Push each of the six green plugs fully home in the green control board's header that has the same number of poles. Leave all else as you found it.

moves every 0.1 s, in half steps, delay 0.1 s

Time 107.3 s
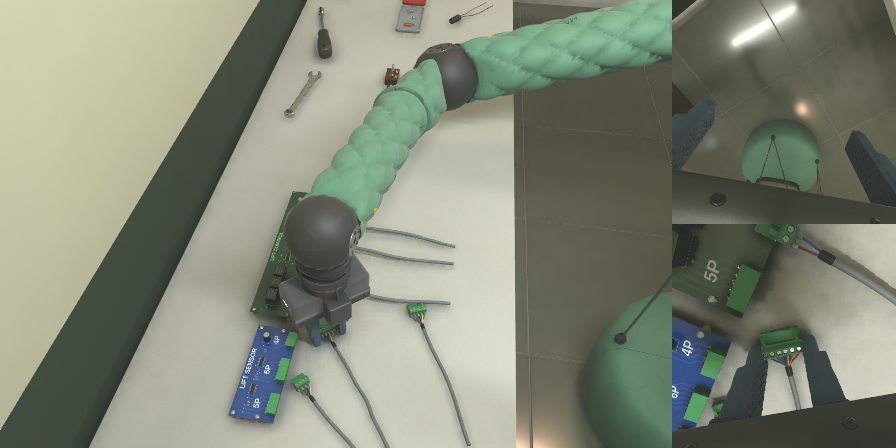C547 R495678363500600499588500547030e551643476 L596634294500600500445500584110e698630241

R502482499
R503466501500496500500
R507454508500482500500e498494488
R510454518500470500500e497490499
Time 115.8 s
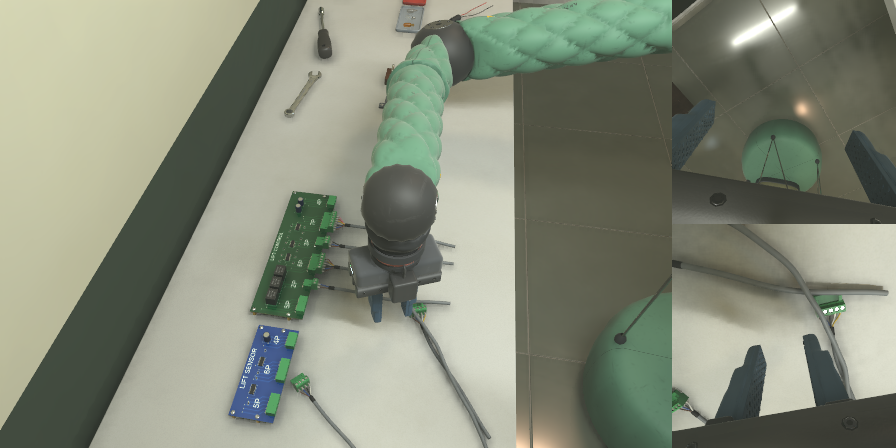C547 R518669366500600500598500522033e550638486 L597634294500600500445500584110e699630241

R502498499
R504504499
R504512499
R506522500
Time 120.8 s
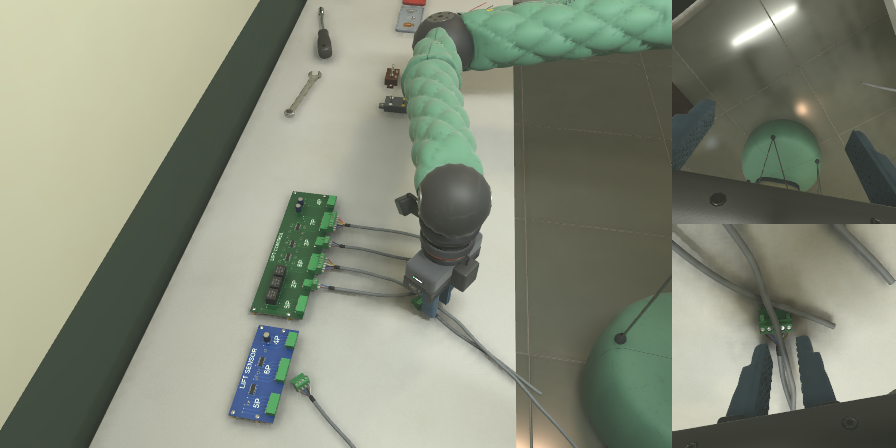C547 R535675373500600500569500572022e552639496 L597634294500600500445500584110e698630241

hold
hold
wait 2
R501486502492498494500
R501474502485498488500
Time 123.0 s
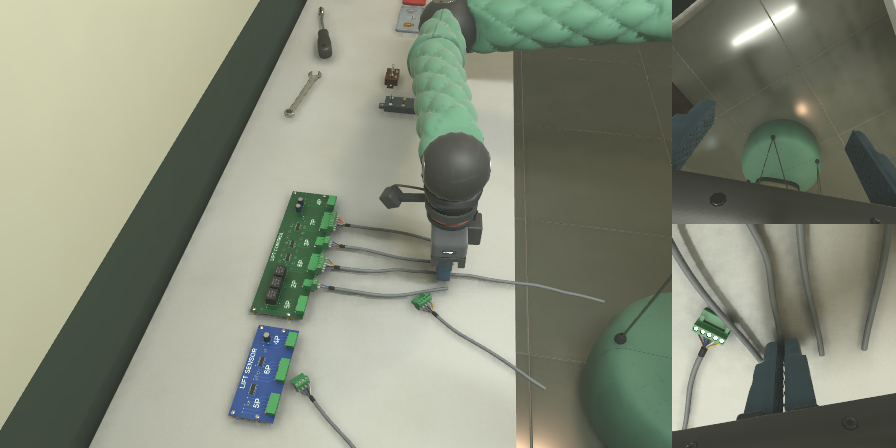C547 R539677388503600499513500599004e557639512 L596634294500600500445500584110e698630241

hold
R502494499
R502484499
R502474499498504501500
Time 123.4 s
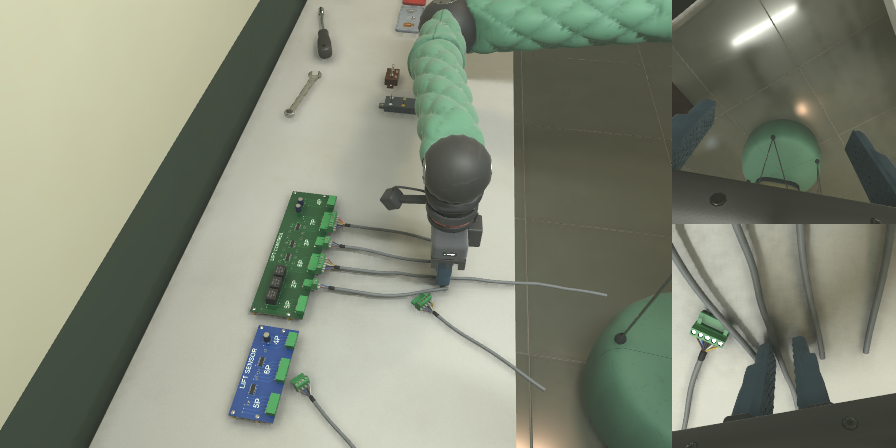C547 R539677388503600500513500599016e557639512 L596634294500600500445500584110e698630241

R501470496500516500500
R499470492501528502523
R496474482501534502500
R493478479501536502500
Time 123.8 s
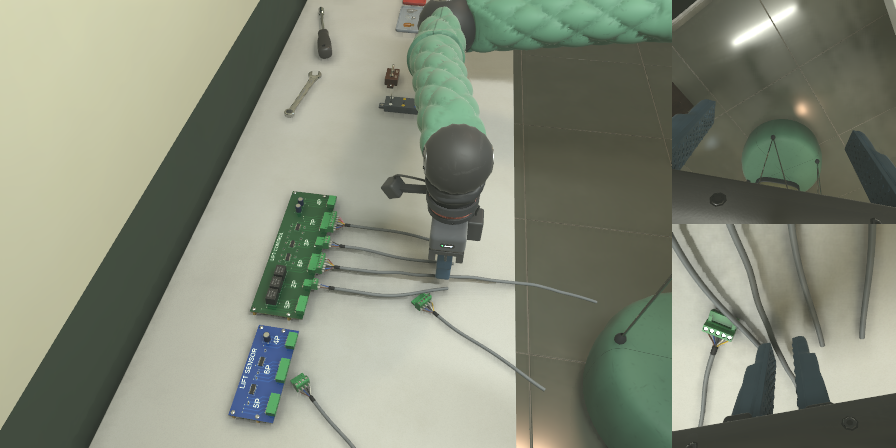C547 R539672387502600499524500597016e556638511 L597634294500600500445500584110e698630241

R490486476501538502500
R489490474501538502500
R489494472500536500500
R489494472500536500500
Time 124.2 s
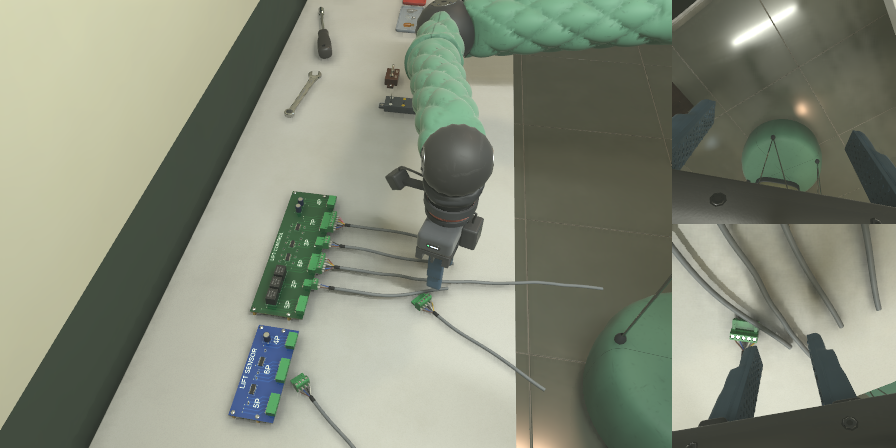C547 R536669382501600499552500586039e554638504 L596634294500600500445500584110e698630241

R489496474501536502500
R491496473501536502500
R490496478501532502500
R492494482501528502500
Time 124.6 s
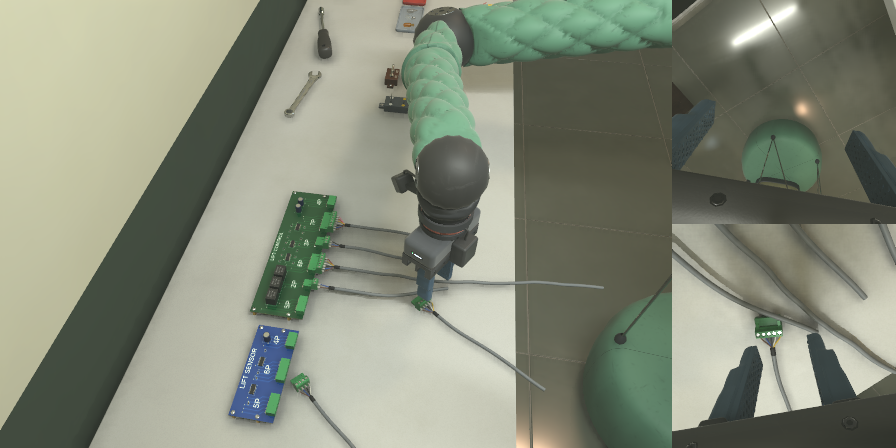C547 R534669377500600499570500571039e553639499 L596634294500600500445500584110e698630241

R498496488501518502500
R500496494
hold
hold
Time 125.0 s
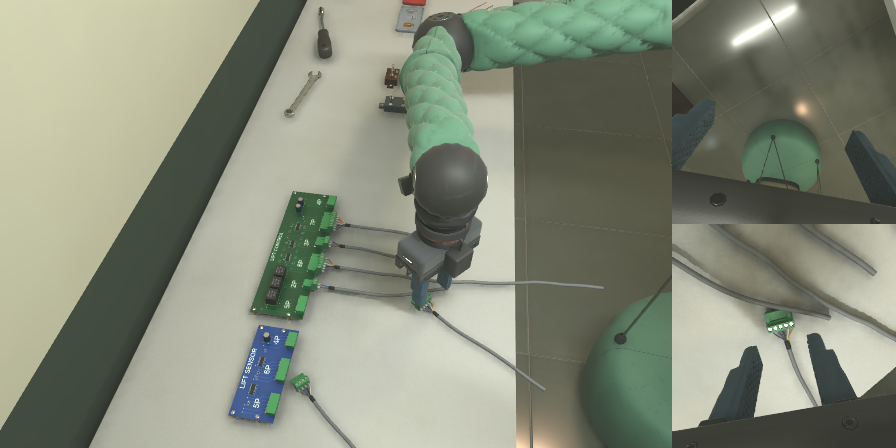C547 R532669374500600500579500561039e552639496 L596634294500600500445500584110e698630241

R503508501500498500494
R502522499500494500500
R502536499500494500500
R501540502500494500500
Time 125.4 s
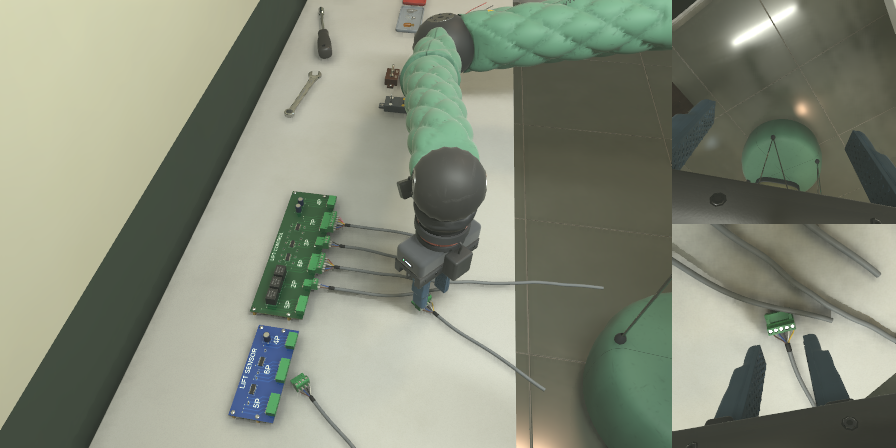C547 R532671374500600500578500562033e553640496 L597634294500600500445500584110e698630241

R497530505
R497516505
R499504504
hold
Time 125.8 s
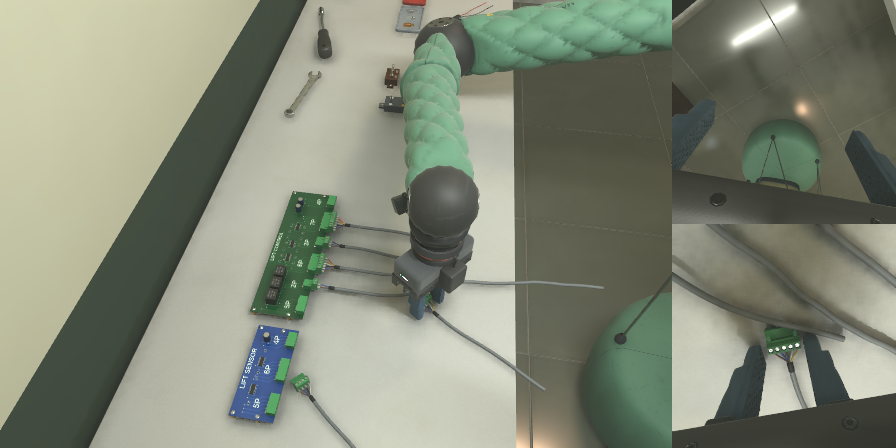C547 R532678375500600500576500565033e554643498 L596634294500600500445500584110e698630241

hold
R502498499500498500467
hold
hold
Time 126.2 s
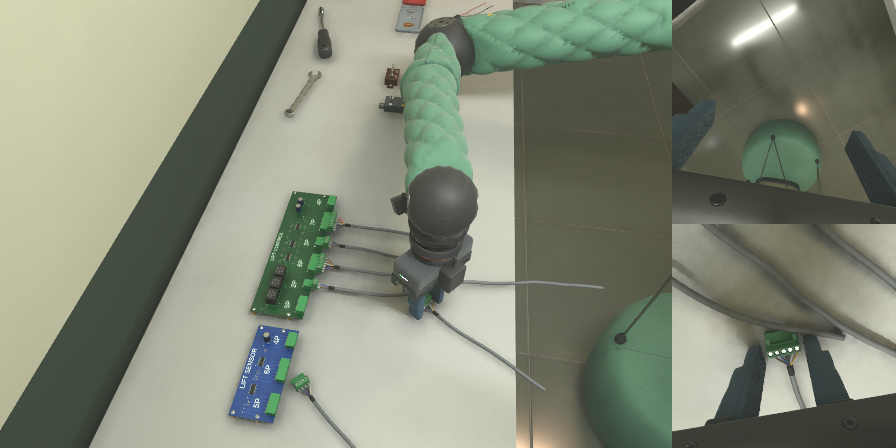C547 R531678375500600500576500565028e554643498 L596634294500600500445500584110e698630241

hold
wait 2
R507496496
R510494492
R510480492
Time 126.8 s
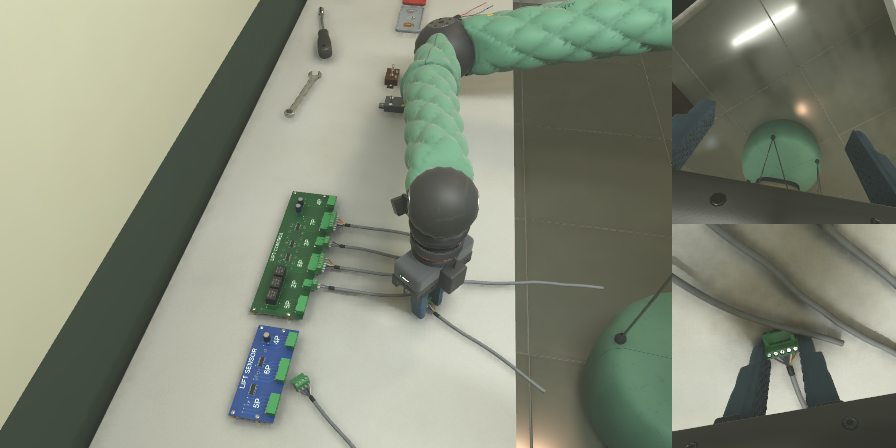C547 R532678374500600500576500565025e554643498 L596634294500600500445500584110e698630241

R502462493500496500500
R483448493500482500500
R461446492500468500500
R440464491500460500500
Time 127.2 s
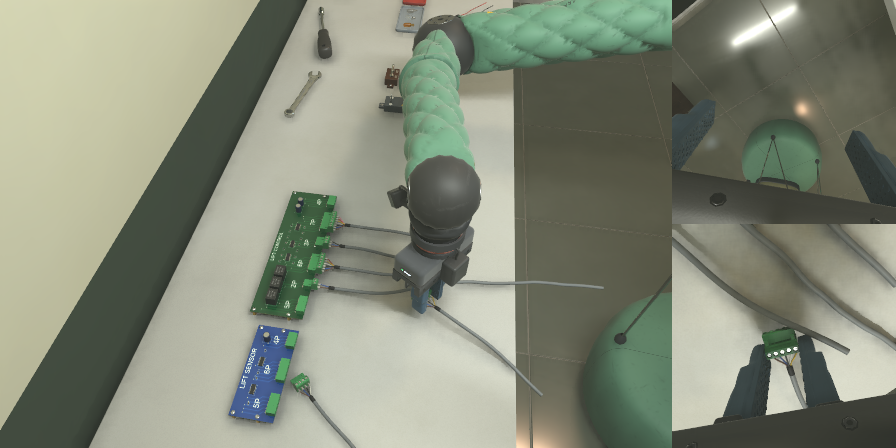C547 R528670373500600500567500574025e552639494 L597634294500600500445500584110e698630241

R426484493500460500500
R420498493500460500500
R422502494498462501500
R422510499499460503500
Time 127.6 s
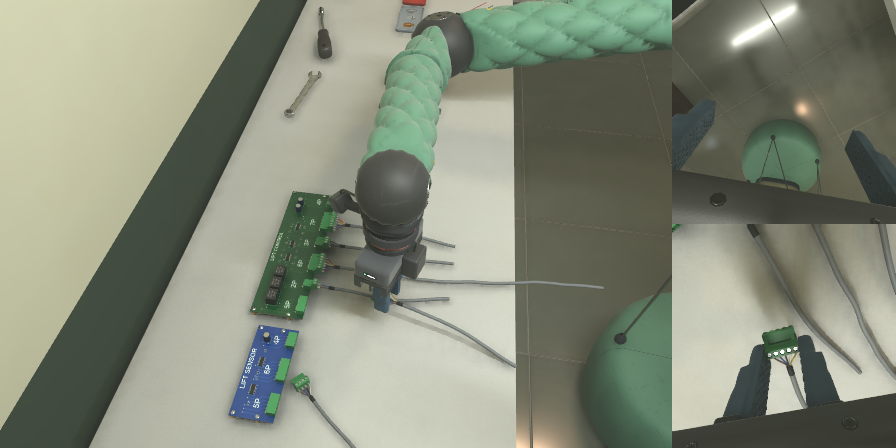C547 R514668371501600500546500589025e551636491 L596634294500600500445500584110e698630241

R427518501499462503500
R434526505501470502500
R442530509501480502500
R454520509
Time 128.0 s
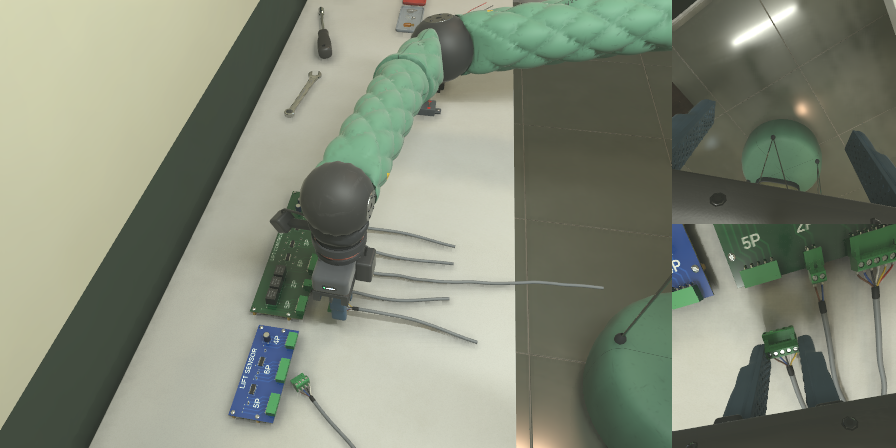C547 R499673372501600500523500597025e550635487 L596634294500600500445500584110e698630241

R473506507
R489496504
hold
R502496499500500500500
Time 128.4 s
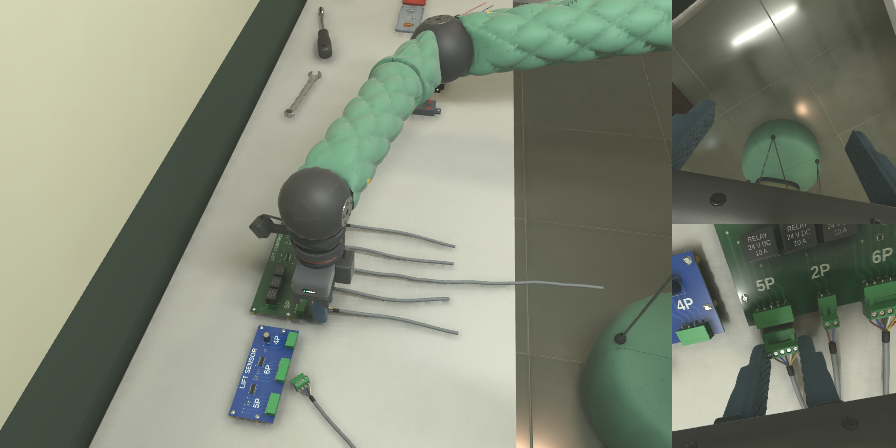C547 R493676373500600500521500598025e550635486 L596634294500600500445500584110e698630241

hold
hold
R500496500500498500500
R496494501
R494494502
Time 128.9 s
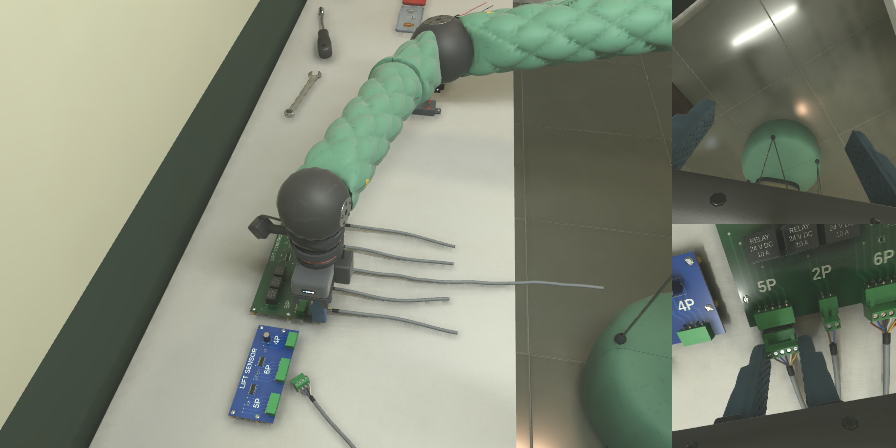C547 R493676373500600500520500598025e550635486 L596634294500600500445500584110e698630241

R494496502
R494496502
R494496502
hold
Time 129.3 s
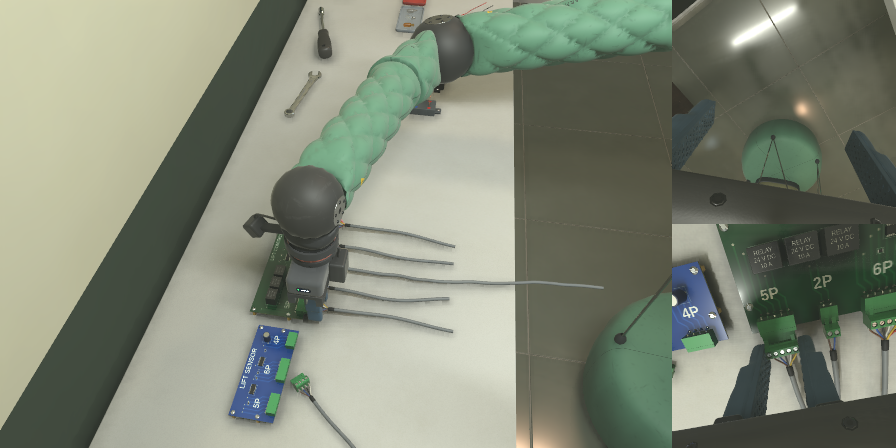C547 R491675373501600500520500598025e549635485 L597634294500600500445500584110e698630241

hold
hold
hold
R496498501
R494500502498500501510
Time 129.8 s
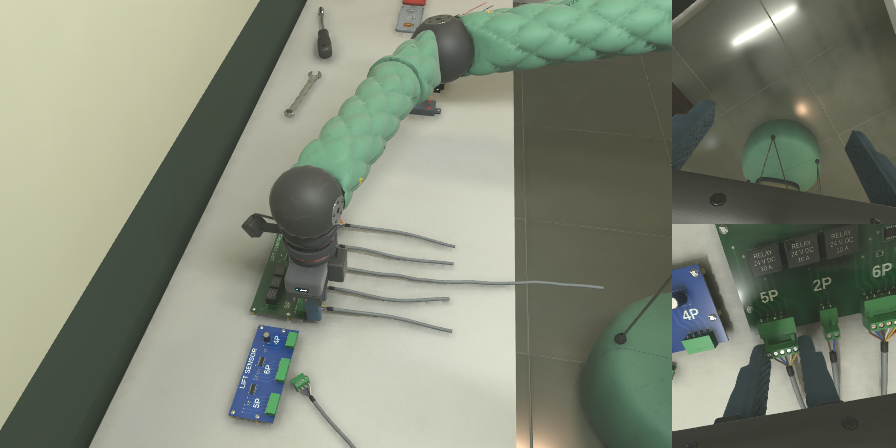C547 R491675373501600500520500598025e549635485 L597634294500600500445500584110e698630241

R495500504498500501508
R495500504
R494500502501500502500
hold
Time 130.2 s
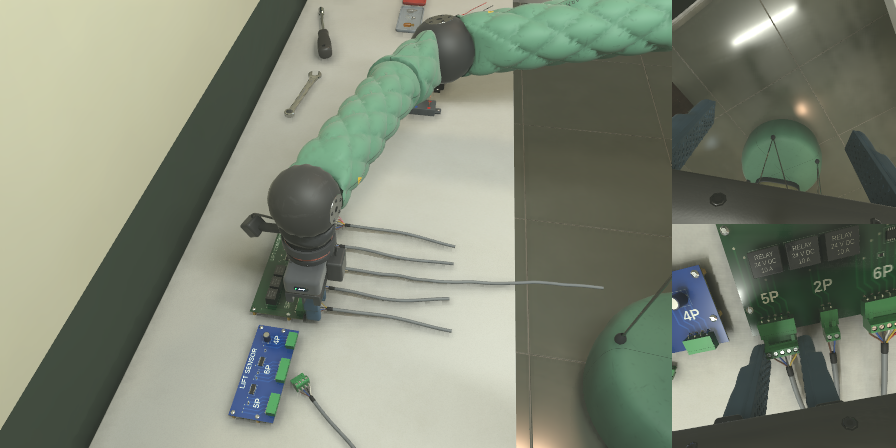C547 R491675373502600499520500598025e549635485 L597634294500600500445500584110e699630241

hold
R504496501501500504500
R516490499503500514500
R525488494504500524500
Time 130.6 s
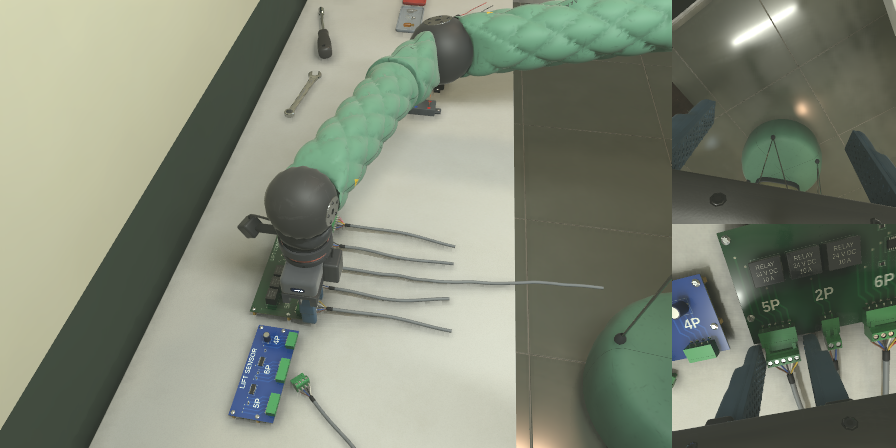C547 R490676374501600500520500598033e549635485 L596634294500600500445500584110e698630241

R523488494503500522500
R515492495503500516500
hold
R504498499501500504500
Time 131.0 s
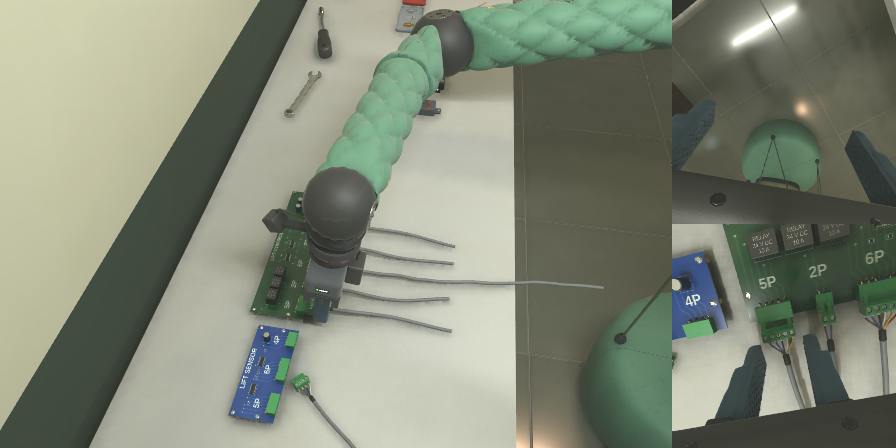C547 R494674373486599502520500598033e550634488 L597633294500600500445500584110e699630241

hold
R503496501500500500480
hold
hold
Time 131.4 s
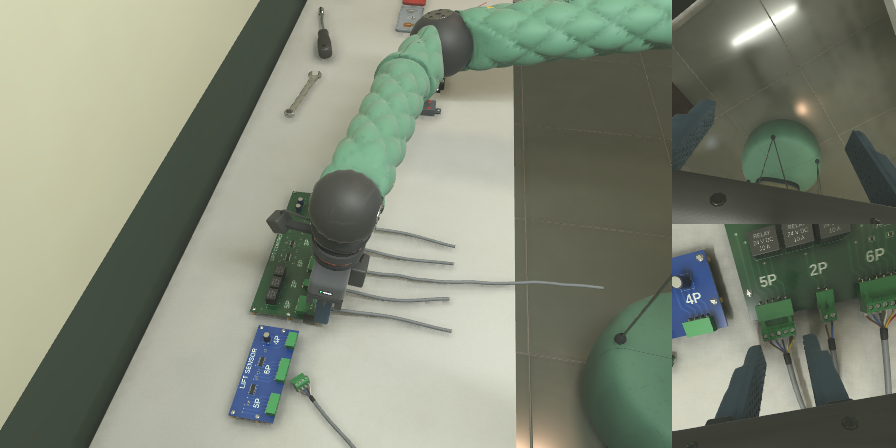C547 R494675373485599503520500598033e550634488 L596634294500600500445500584110e698630241

hold
hold
hold
R500496500
R494496502
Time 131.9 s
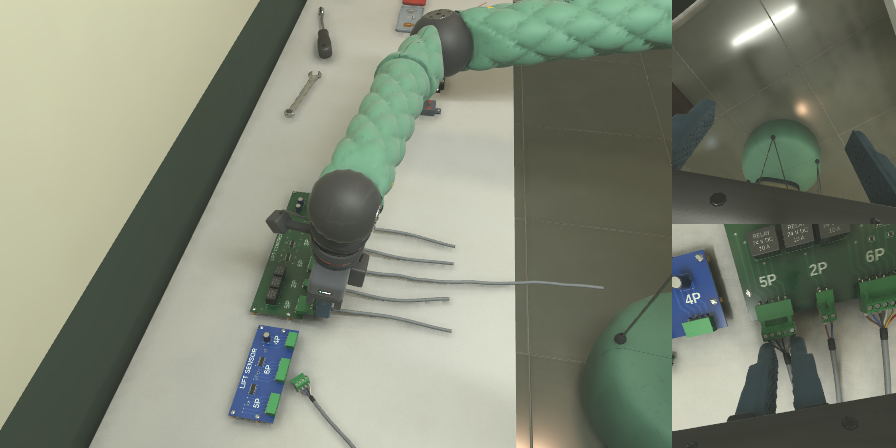C547 R494675373485599503520500598013e550634488 L596634294500600500445500584110e698630241

R489498506
R485500507
R480502511
R477504512
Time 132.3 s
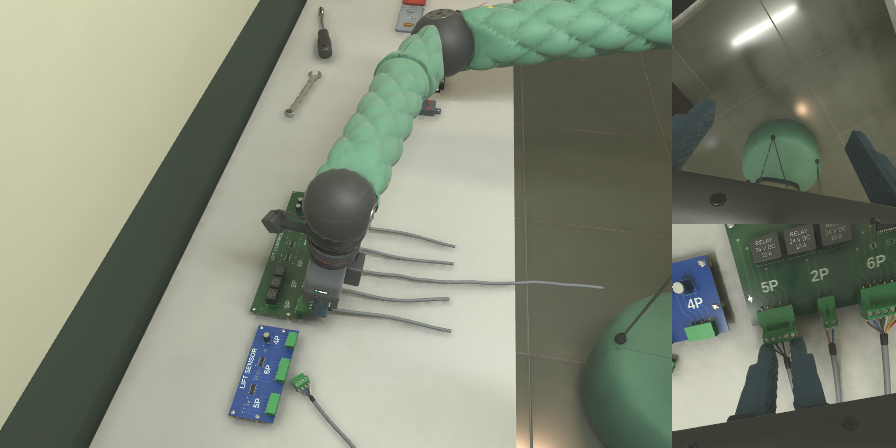C547 R493674373486599503520500598013e550634488 L597633294500600500445500584110e699630241

R475506513
L499498503
hold
hold
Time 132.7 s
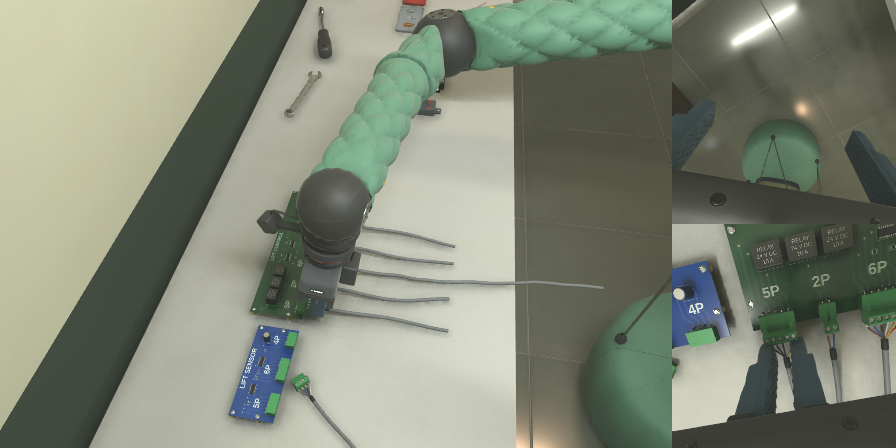C547 R492675373487599502520500598013e550634487 L597634293500600500445500584110e698630241

hold
R496500506
R508494499
R511482496
R512466492499504504500
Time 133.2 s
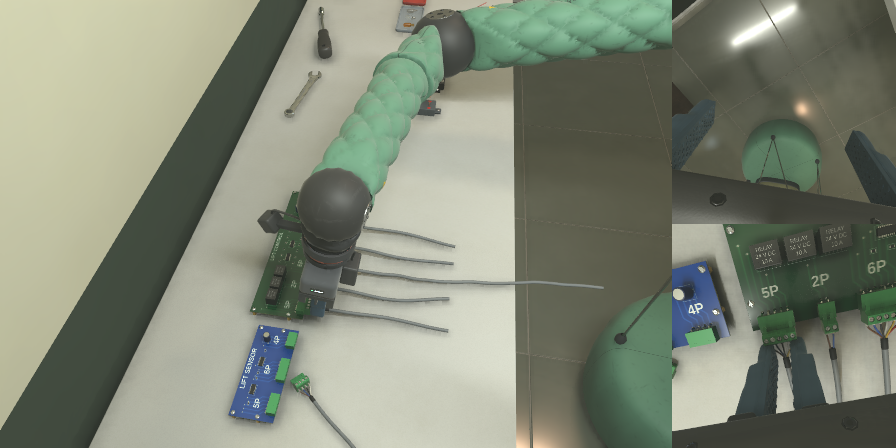C547 R492675373487599503520500598013e550634488 L596634294500600500446500584110e698630241

R506458466497522499500 L507494502
R501462434496542493522 L506496500
R492478414494556489500 L501498497
R487494410494562489500 L499500498
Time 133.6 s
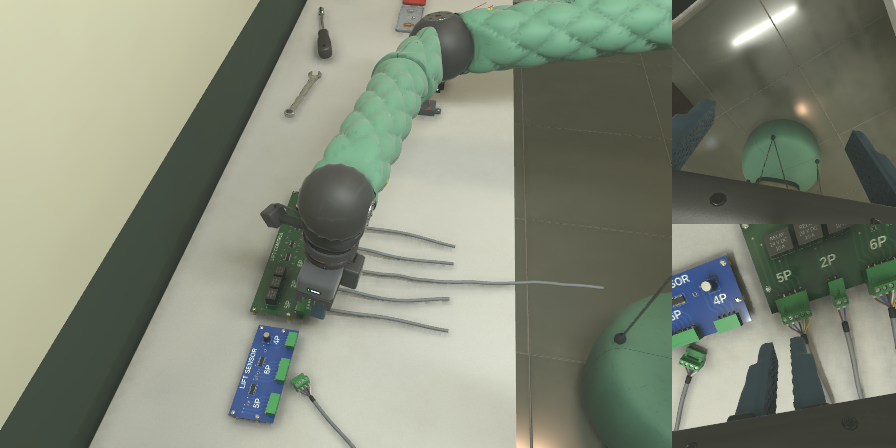C547 R493668366488599503535501594013e548632480 L597633294500600500445500584110e699630241

R485502410492564490500
R488502420493558492500
R490498438496546493500
R494496458496532495500
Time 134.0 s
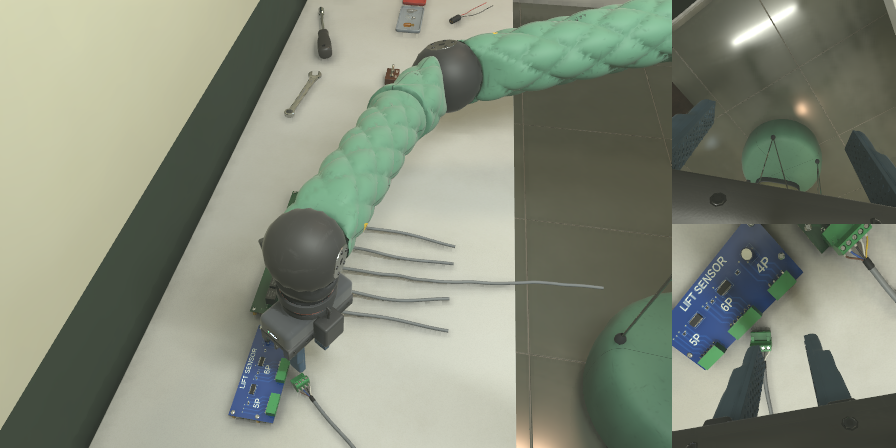C547 R489669348498600502572501569035e548633459 L596634294500600500445500584110e698630241

R497496480497516499500
R501498496498504501500
L501496504
hold
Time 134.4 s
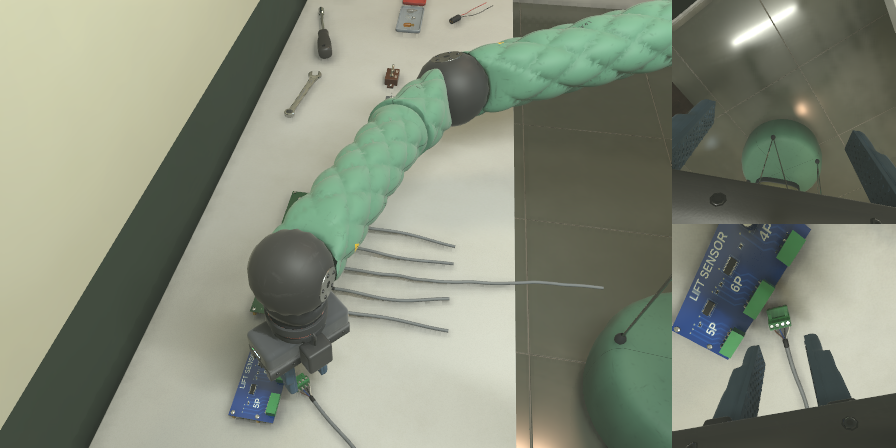C547 R488669342500600500582500558035e549633452 L597634293500600500445500584110e699630241

R503498501
hold
L503498501
hold
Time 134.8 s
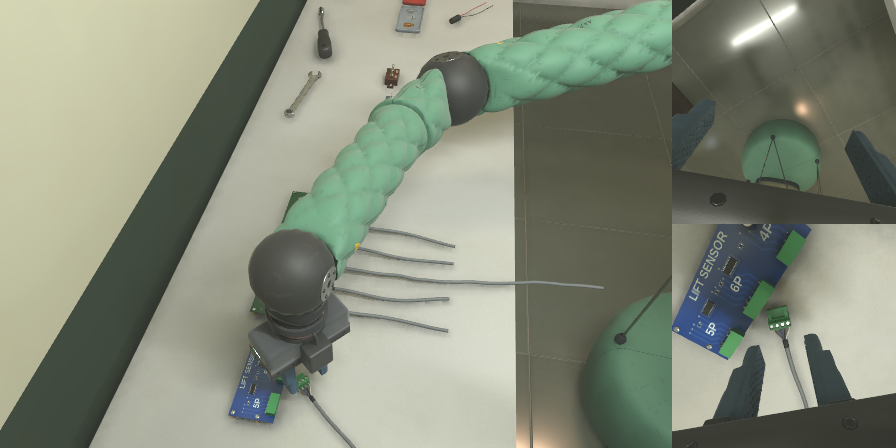C547 R488669342500600500582500558035e549633452 L597634294500600500445500584110e698630241

hold
R501496502
hold
hold
R500510506500500500493
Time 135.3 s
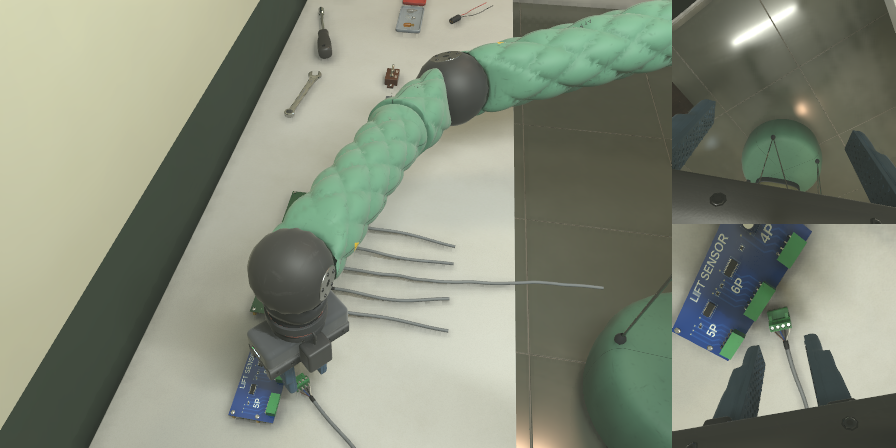C547 R488669342500600500582500558035e549633452 L597634294500600500445500584110e699630241

R497524509
R497532509
R499530504
R503526501
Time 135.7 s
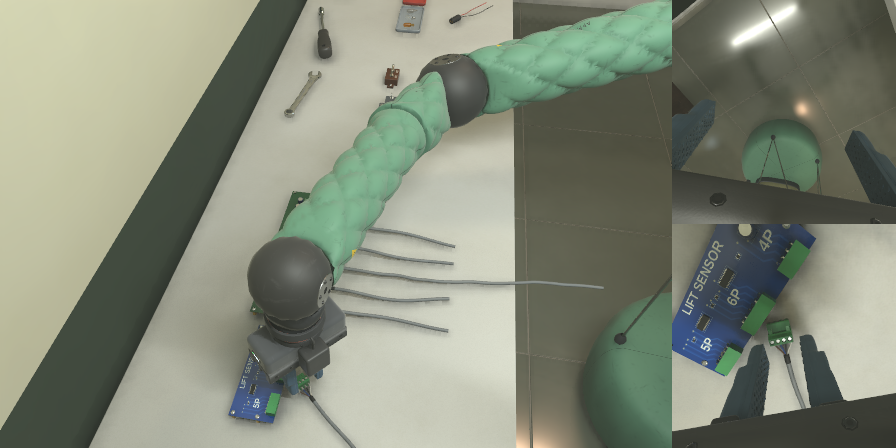C547 R487674343500600500582500558028e549635453 L597634294500600500445500584110e699630241

R503520501
R503510501
L501496502
hold
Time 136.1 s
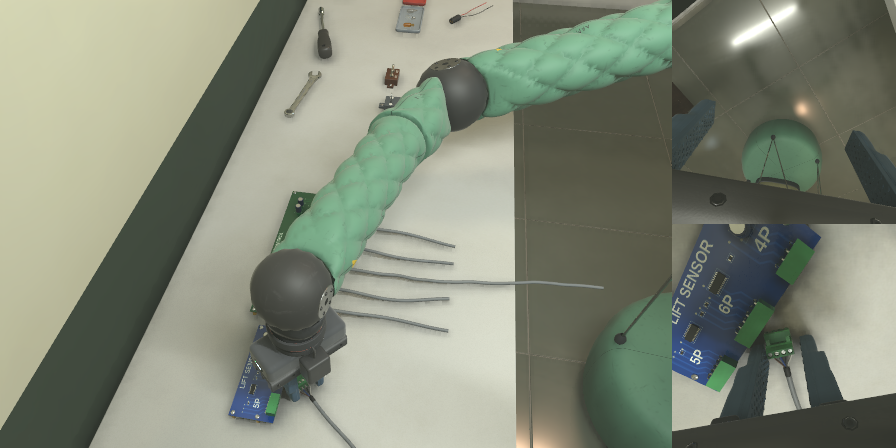C547 R487678343500600500582500558028e549637453 L597634294500600500445500584110e699630241

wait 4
R500496500
hold
hold
R503496501
hold
R503496501500500500472
hold
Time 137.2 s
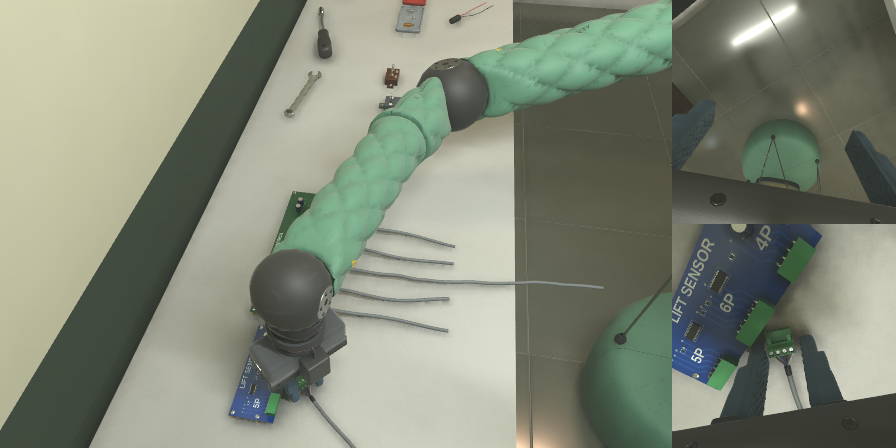C547 R487678343500600500582500558028e549637453 L597634294500600500445500584110e698630241

hold
hold
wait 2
R504482501
R509464503498498501500
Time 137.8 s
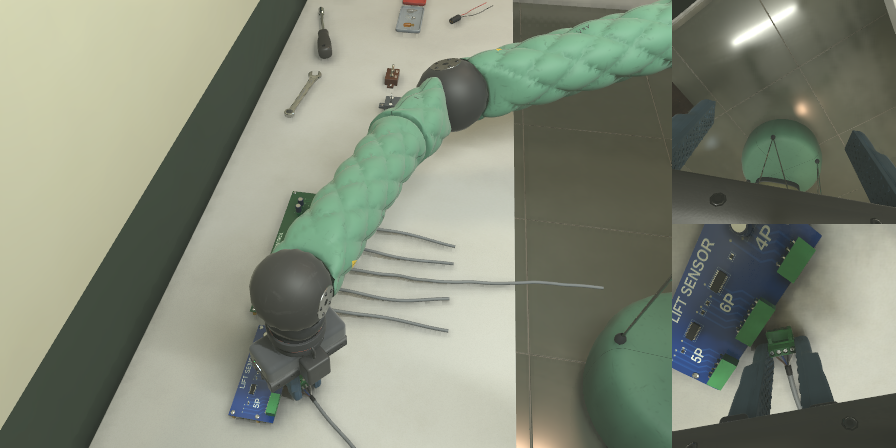C547 R487678343500600500582500558020e549637453 L597634294500600500445500584110e698630241

R518438517498490501500
R527430537500482500500
R530448566500478500500
R531474591499476498500
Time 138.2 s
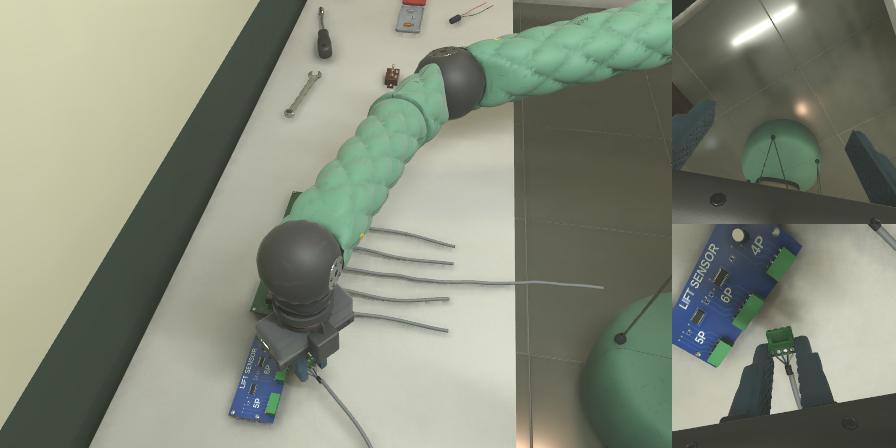C547 R490668346500600499577501563020e548633459 L597634294500600500445500584110e698630241

R528496602499476498500
R528502609501474497500e508516592
R528506609501474497500e512516593
R529504606501474497500e516514592
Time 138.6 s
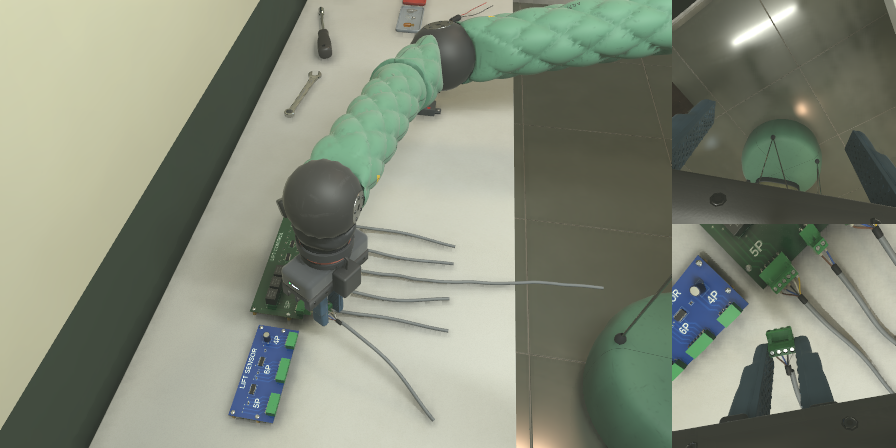C547 R496665366500600499565501576020e549634480 L597634294500600500445500584110e699630241

R529504604500476500500e518508591
R529504604500476500500
R529504606501474497500
R529502606501474497500
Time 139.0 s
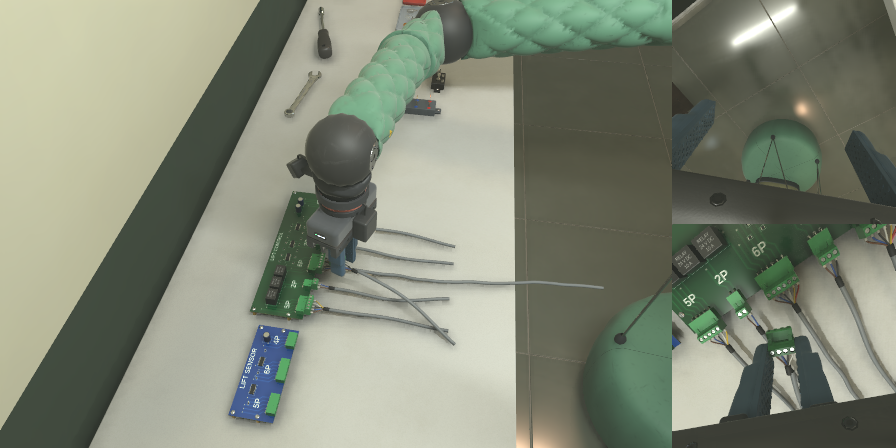C547 R502667389500600499550501586020e553634503 L596634294500600500445500584110e698630241

R529502604499476498500
R528504602500476500500
R527508605500476500500
R522516596499476498500
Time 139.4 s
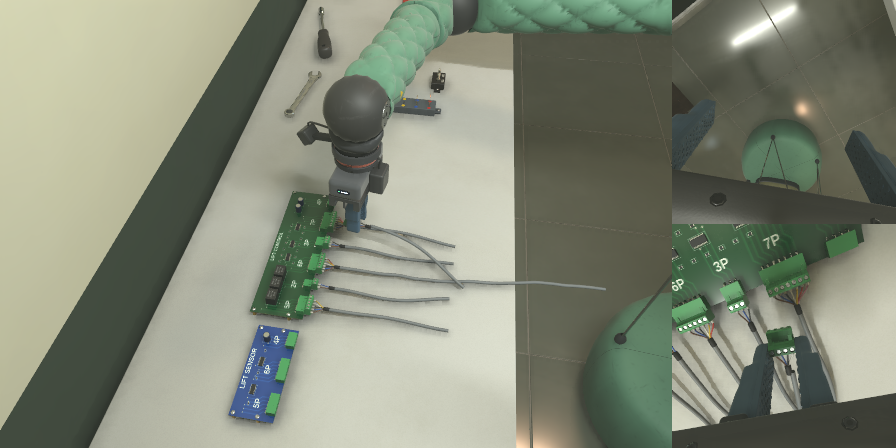C547 R508668411500600499533501594020e561632525 L596634294500600500445500584110e698630241

R501528571501482497500
R480538536502490499500
R473526513
R479510505 L501500497
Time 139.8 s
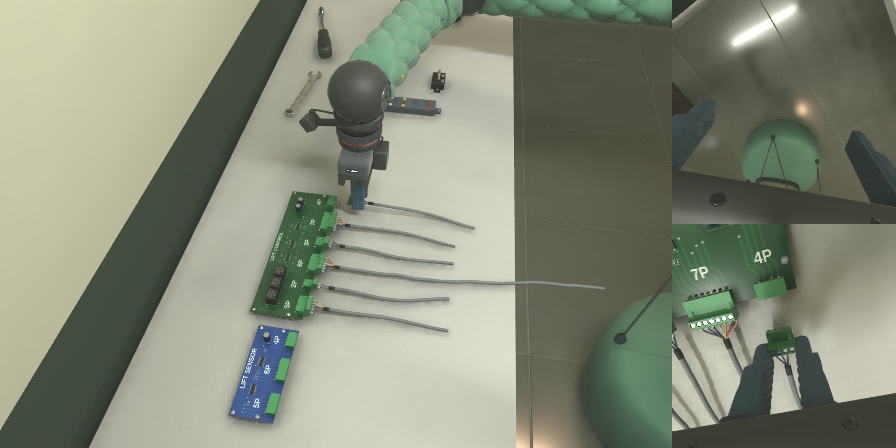C547 R508674426501600499521500598020e567631537 L597633294500600500445500584110e699630241

R490496501
hold
R503494501 L504496501
hold
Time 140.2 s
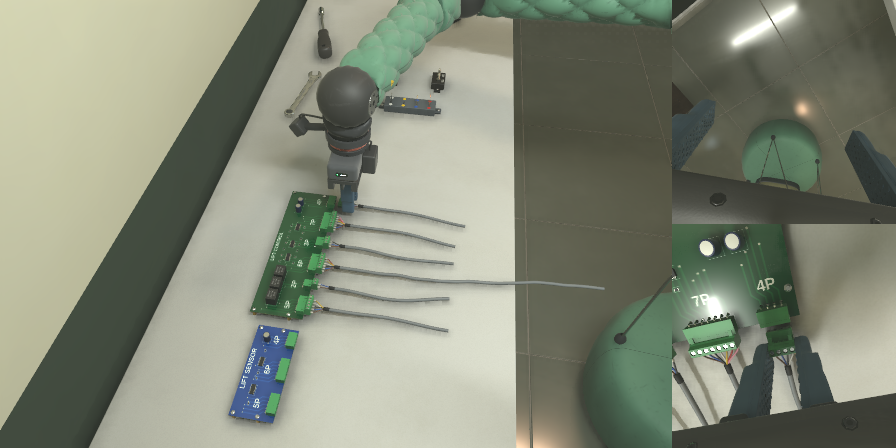C547 R505675427501600500521500598020e567631537 L596634294500600500445500584110e699631241

hold
hold
R503496497
R503496497
R503496497
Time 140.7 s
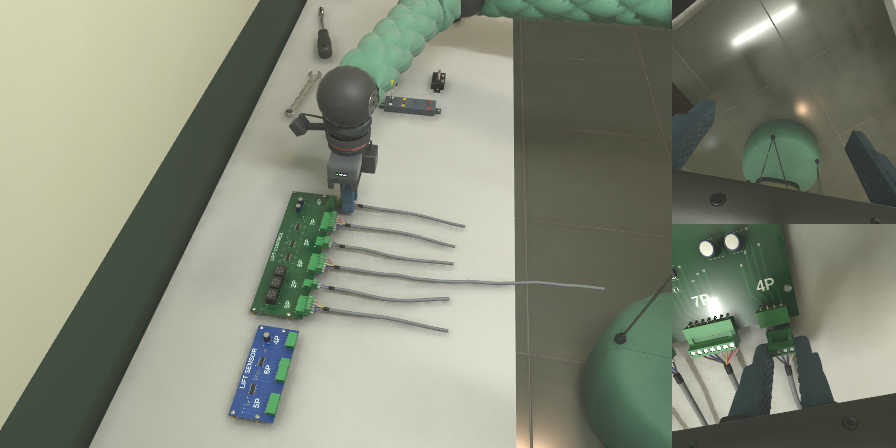C547 R505675427501600500521500598020e567631536 L596634294500600500445500584110e699631241

hold
hold
hold
R499496503
R497496503
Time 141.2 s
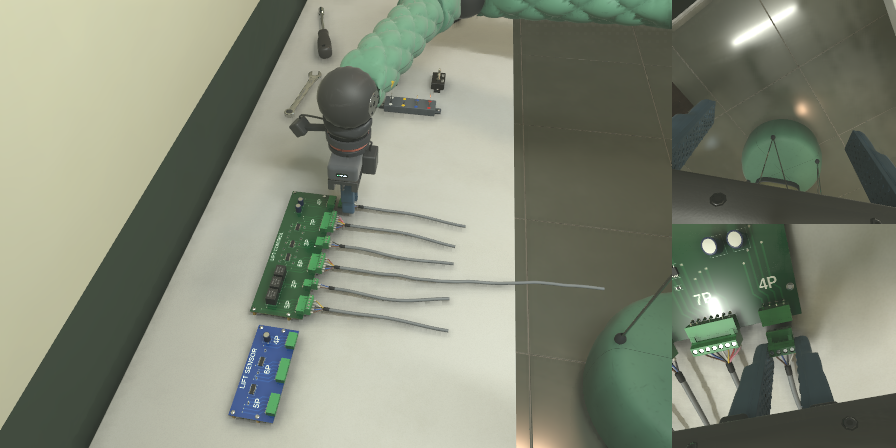C547 R505675426501600500521500598020e567631536 L596634294500600500445500584110e699631241

R494496502
R494496502
R494496502
R494496502
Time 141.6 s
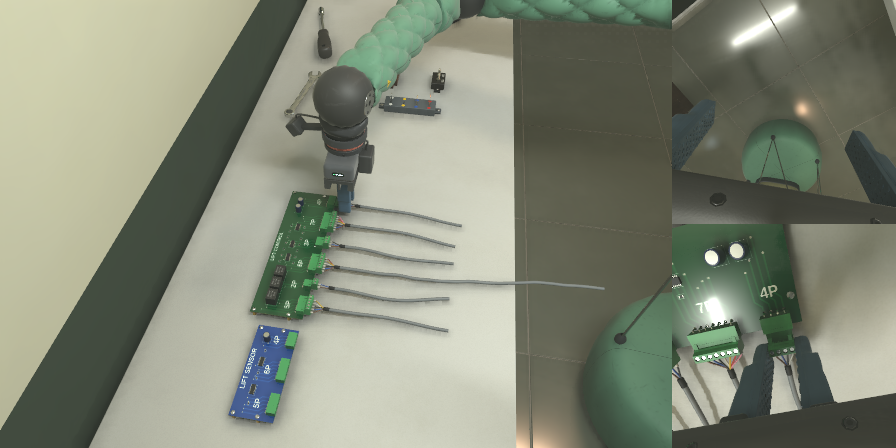C547 R503675427501600500521500598020e567631536 L596634294500600500445500584110e699631241

R496496501500500500500
hold
hold
R496498501
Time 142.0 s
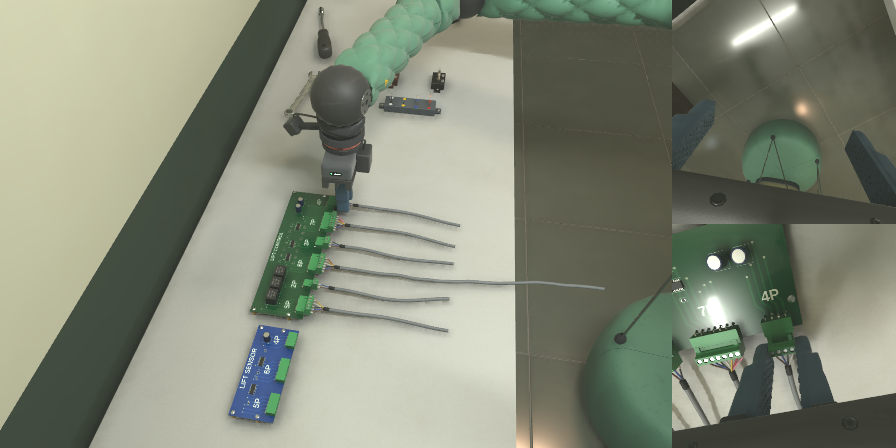C547 R503675427502600499521500598020e566631536 L596634294500600500445500584110e698631241

R495500504500500500510
R495500504501500502508
hold
hold
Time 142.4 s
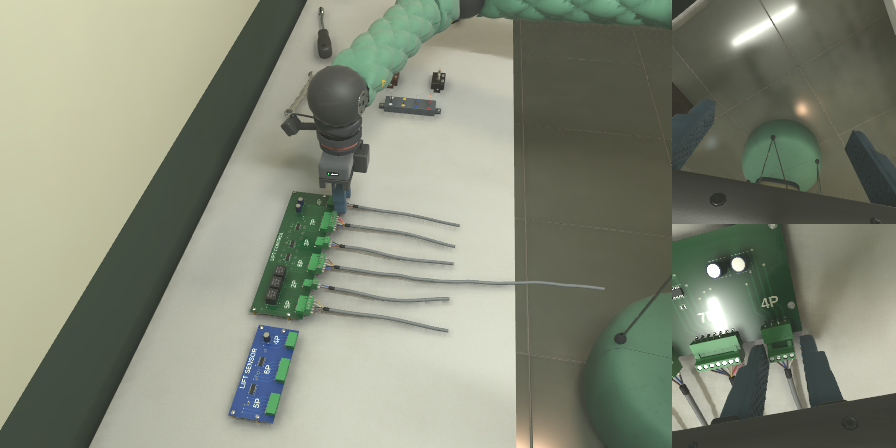C547 R501676427502600500521500598028e566631536 L596634294500600500445500584110e698631241

R506494498499500503500
R515492495503500514500
R523490494506500523500
R521490495504500524500
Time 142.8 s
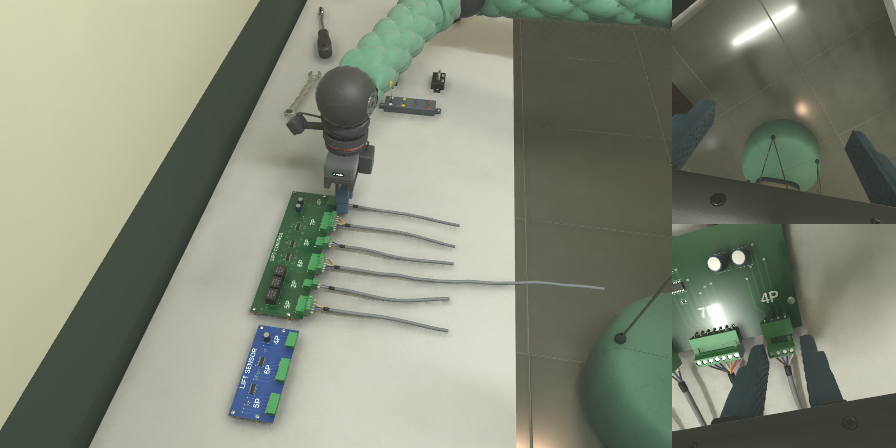C547 R503675427495600501521500598028e567631537 L596634294500600500445500584110e699631241

R514492497504500518500
R508496497
hold
hold
